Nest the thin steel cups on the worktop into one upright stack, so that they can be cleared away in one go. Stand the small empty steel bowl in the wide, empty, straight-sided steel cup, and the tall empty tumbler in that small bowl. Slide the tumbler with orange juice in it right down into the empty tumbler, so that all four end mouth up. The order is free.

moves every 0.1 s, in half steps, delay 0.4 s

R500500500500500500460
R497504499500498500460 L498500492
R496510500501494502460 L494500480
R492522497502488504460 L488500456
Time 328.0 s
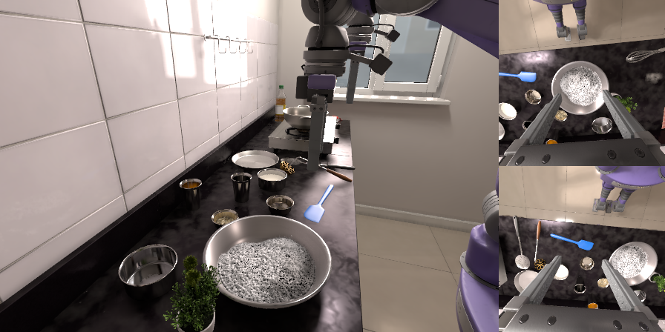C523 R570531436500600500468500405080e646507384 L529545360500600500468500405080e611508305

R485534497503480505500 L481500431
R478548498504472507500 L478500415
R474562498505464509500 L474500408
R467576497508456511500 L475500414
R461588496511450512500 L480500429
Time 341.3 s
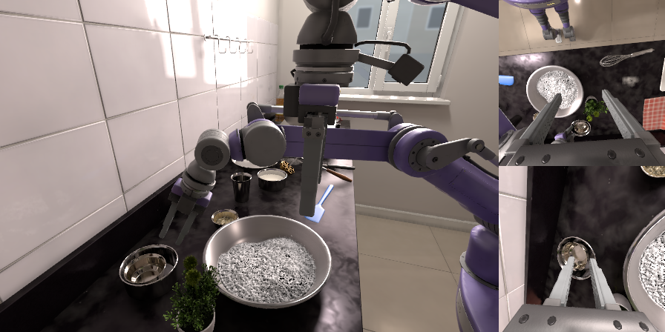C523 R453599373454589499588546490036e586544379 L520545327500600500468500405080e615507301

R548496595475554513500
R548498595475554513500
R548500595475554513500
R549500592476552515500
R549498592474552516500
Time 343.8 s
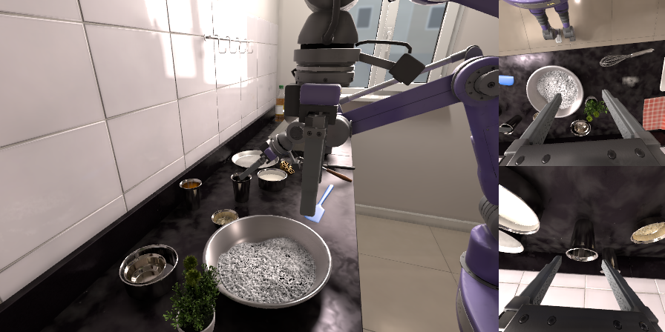C523 R496597456435570530458500409080e623515395 L520545327500600500468500405080e615507301

R479514511
R486508507
hold
R498500501
R500500500501500502460
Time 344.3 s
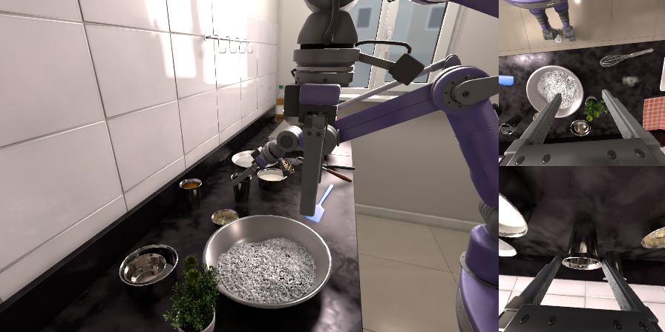C523 R489604459435570530458500409080e615520399 L520545327500600500468500405080e616507301

R500500500501500502460
R500500500500500500460
R500500500500500500460
R500500500500500500490
R500500500500500500490
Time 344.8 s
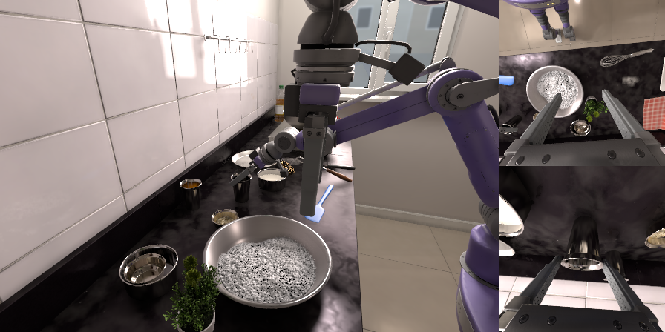C523 R487605460435569531458500409074e613521400 L520545327500600500468500405080e615507301

R500500500500500500490
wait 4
R499486498
R497472495
R488454477500498500500 L500500500
R476440458500494500500
R466438439500490500500
R457444423498488501500
R450454413498486501500
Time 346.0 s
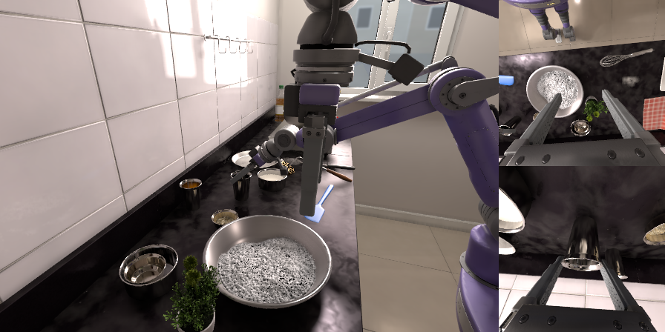C523 R487603460435569531458500409068e614520399 L520545327500600500468500405080e615507301

R448464410501486502500
R447478408501486502500
R446488406501486502500
R445496405500484500500
R446500402500484500500
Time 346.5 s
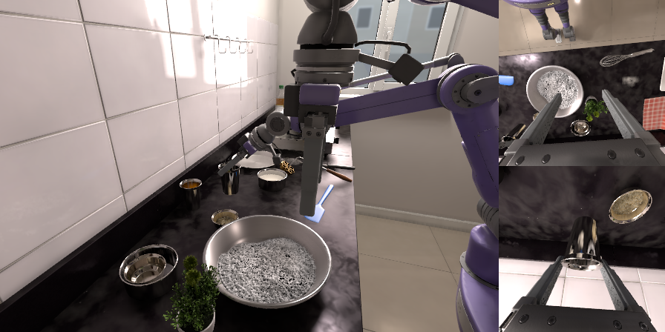C523 R477587442432570524466500406068e615519395 L520545327500600500468500405080e615507301

R447500404498484501500
R445500405498486501500
R445500405501486502500
R447500404501484502500
R448504405500484500500
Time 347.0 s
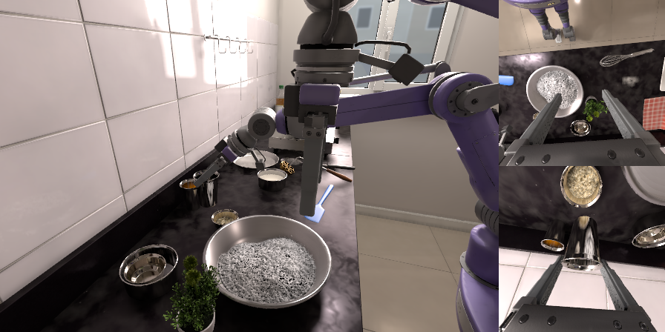C523 R462583416430569515480500402068e607523390 L520545327500600500468500405080e615507301

R448508405500486500500
R450510409498486501500
R452512414499486503500
R460512428501488502500
R468510444500492500500
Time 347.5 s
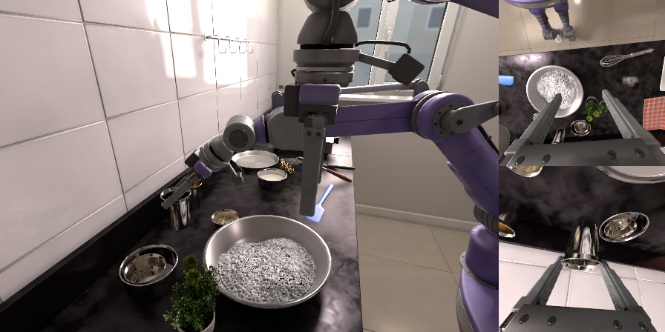C523 R447584389428569505494500400068e596532384 L520545327500600500468500405080e615507301

R479506464498494501500
R489504479
R497502490500498500500
hold
hold
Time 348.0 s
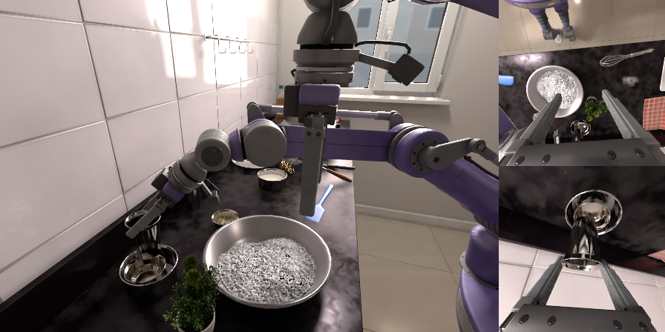C523 R435587368428569497505500400068e584549377 L520545327500600500468500405080e615507301

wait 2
R499506503
R499516503
R501530502
R502540499
R500544500501500497500
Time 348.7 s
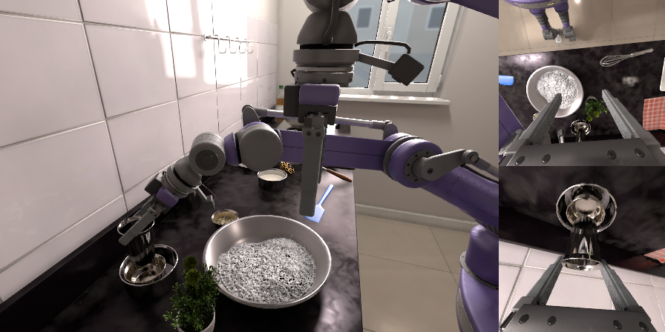C523 R434588365428569495507500400068e582552376 L520545327500600500468500405080e615507301

R500540500
R500532500
R500522500
R500516500
R500512500500500500511
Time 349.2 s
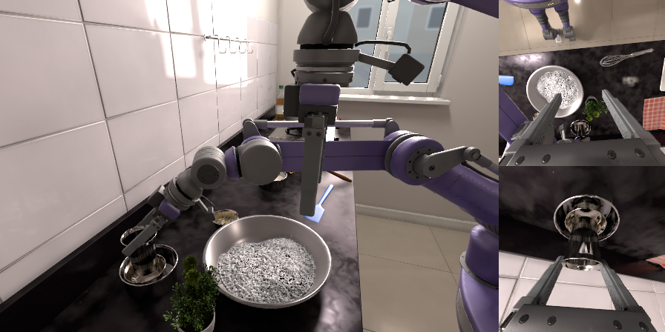C523 R434596365428569495507500400068e582551376 L520545327500600500468500405080e615507301

R500506500
hold
R502500499
hold
R500500500
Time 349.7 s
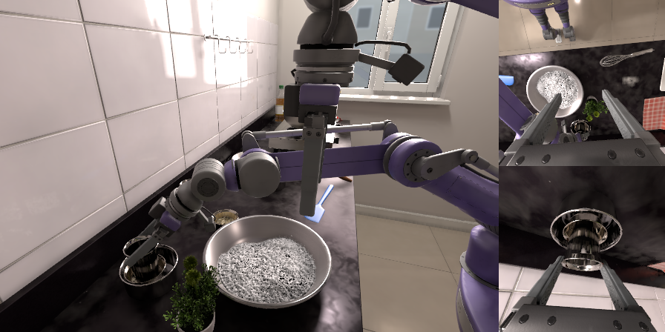C523 R433603365428570495507500400068e582552376 L520545327500600500468500405080e615507301

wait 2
R504490500
R512476501
R519458501
R523448506
R523456517500502500500
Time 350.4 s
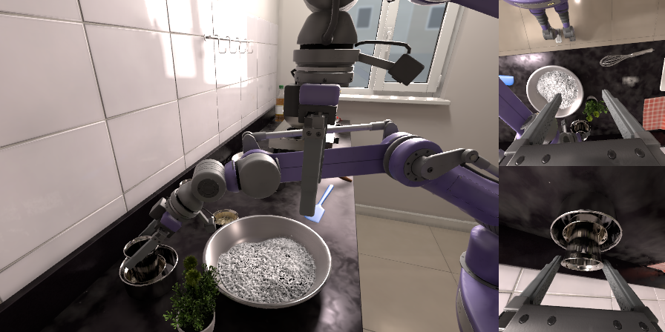C523 R434603365428570495507500400079e582552376 L520545327500600500468500405080e615507301

R519472535498506501500
R517486561498508501500
R515498585501512502500
R517502597501514502500
R518502603500514500500
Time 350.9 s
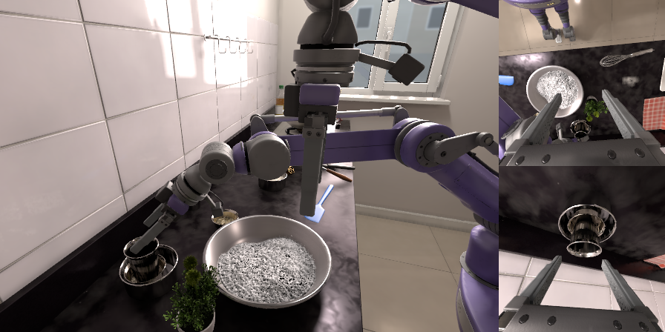C523 R439592367428570496506500400079e587543378 L520545327500600500468500405080e615507301

R519502605500514500500
R518502603501514502500
R518502603501514502500
R519502605500514500500
R519504605500514500500
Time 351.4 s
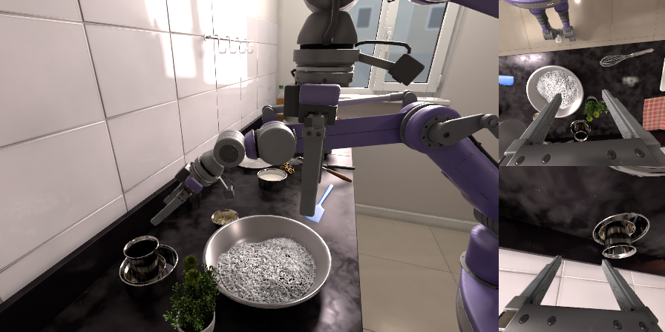C523 R443591390427569503495500400079e592536385 L520545327500600500468500405080e615507301

R519506601501514502500
R519510596501514502500
R516512591501514502500
R513512577501510502500
R510512558500508500500
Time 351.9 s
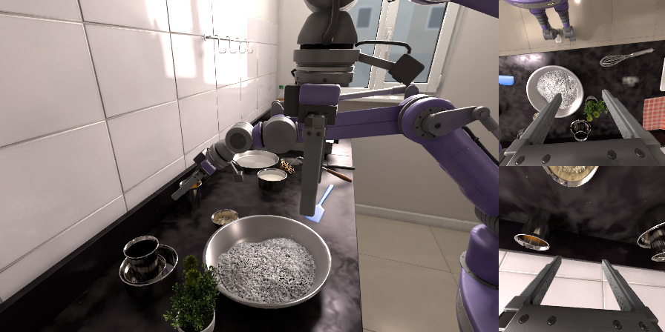C523 R449592419428568513482500402079e595534393 L520545327500600500468500405080e615507301

R508508537500506500500
R505504522
R503502510500502500500
hold
hold
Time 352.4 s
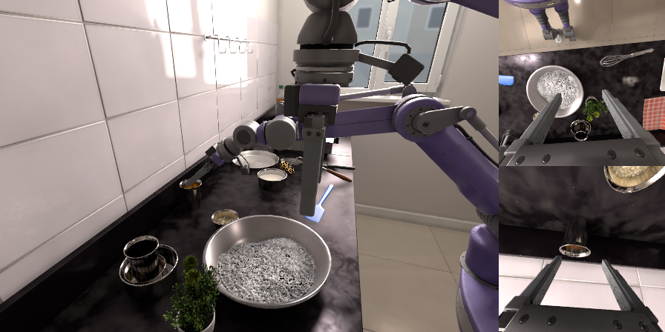C523 R453595441429567521472500404079e596535399 L520545327500600500468500405080e615507301

hold
hold
R494508501
R488518502
R480528506
R474534507
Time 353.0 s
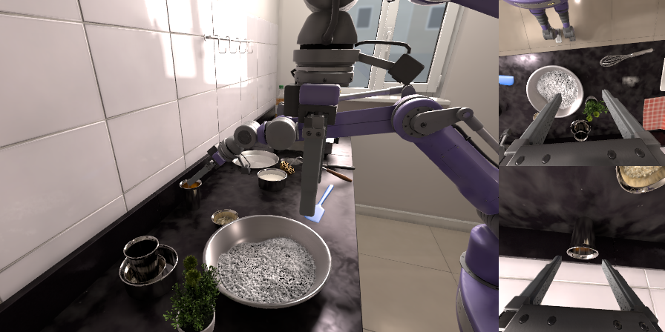C523 R454595445429567522470500405079e596536400 L520545327500600500468500405080e615507301

R471530509
R471522509
R477514508
R485508506
R493504504
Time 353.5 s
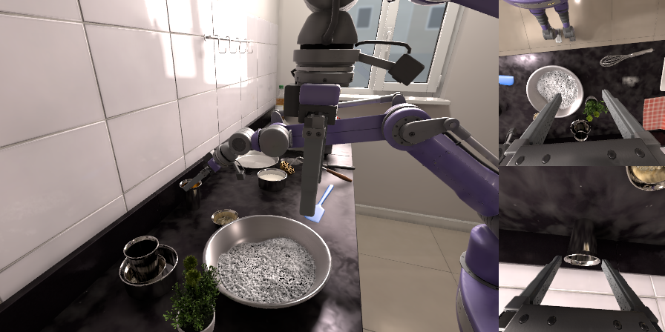C523 R449602446429567522470500405079e592541401 L520545327500600500468500405080e615507301

R498502501
hold
R500500500500500500460
R500500500500500500460
R500500500500500500460
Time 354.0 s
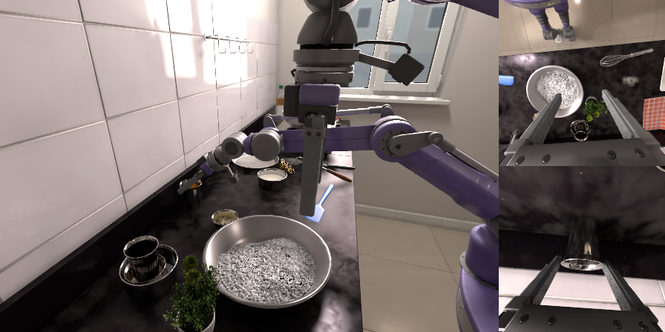C523 R444605447429567522470500405079e587549402 L520545327500600500468500405080e615507301

R500500500500500500490
R500500500500500500490
R500500500500500500490
hold
hold
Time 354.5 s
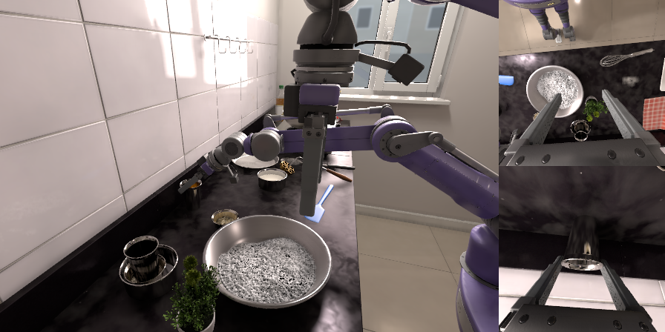C523 R444605447429567522470500405070e587549402 L520545327500600500468500405080e615507301

hold
hold
R500492500
R499480498
R501464493500498500500
R500448487
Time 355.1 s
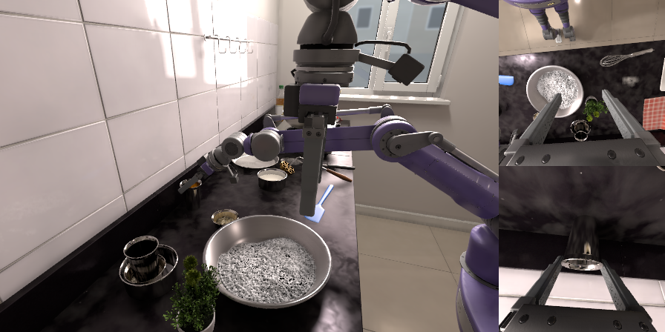C523 R444605447429567522470500405070e587549402 L520545327500600500468500405080e615507301

R497434472500496500500
R495424457501494502500
R493418445501494502500
R493418436501492502500
R490432421501490502500
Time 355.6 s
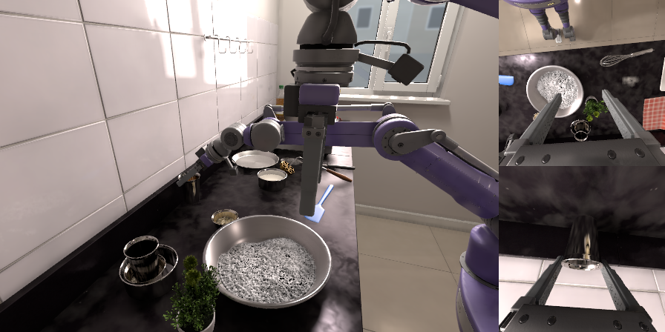C523 R444596445429567521471500404070e588547402 L520545327500600500468500405080e615507301

R489448411501488502500
R487468403501486502500
R488482396499486503500
R487492394499486503500
R487498394501486502500
